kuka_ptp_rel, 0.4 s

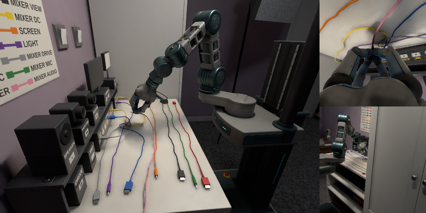R joints 40 -72 12 124 29 23 -5, 590 -35 86, 47 -23 -85, 85 39 36, 0, tips 0 -10 158, 12 0 159, 0 8 157, -10 0 158. Torso joints 543. Base. Camera 553 721 430, -10 -91 -40, -99 10 1

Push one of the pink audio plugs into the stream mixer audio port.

PTP_REL {A1 -3.44, A2 1.76, A3 3.40, A4 -5.15, A5 -6.28, A6 -1.78, A7 -9.71}
